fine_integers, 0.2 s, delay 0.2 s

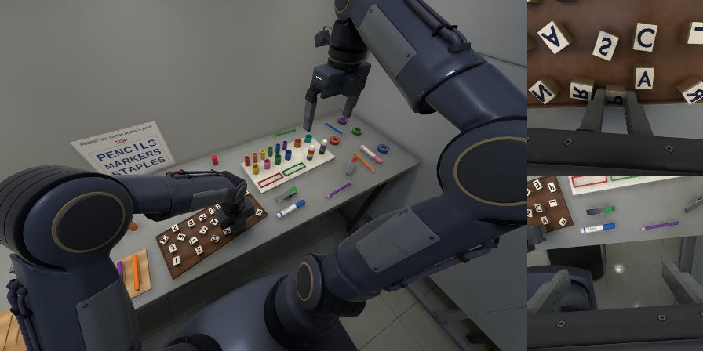R 336 -365 377, 0 0 -100, 0 -100 0, 110. L 347 -98 28, 0 0 -100, 4 -100 0, 23. Base. Camera 41 -37 648, 58 -30 -76, -46 -89 0
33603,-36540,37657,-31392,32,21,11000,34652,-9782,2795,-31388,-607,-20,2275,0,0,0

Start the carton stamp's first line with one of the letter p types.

33617,-36554,37649,-31402,31,4,11000,35159,-9079,5984,-31398,-601,-37,29,-7,13,0
